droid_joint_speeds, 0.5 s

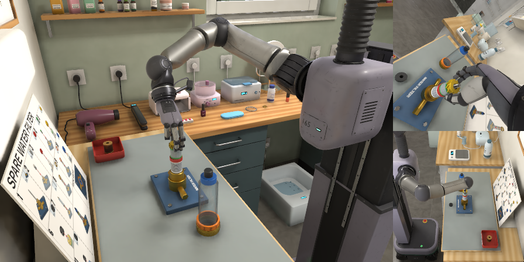R joints 131 53 45 102 -35 -55 -64, 463 -124 172, 0 0 -100, 7 100 0, 36, tips 13 14 105, 21 62 105, 6 63 105, -8 36 47. Torso joints 790. Base. Camera 652 501 533, -33 -83 -45, -93 37 -1

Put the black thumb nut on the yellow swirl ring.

[0.00, 0.00, 0.00, 0.00, 0.00, 0.00, 0.00, 0.39, 0.000, -0.004, 0.000, -0.002, 0.008, 0.000, 0.000, 0.008, 0.000, 0.000, -0.003, 0.015, 0.000, 0.000, 0.000, 0.000]
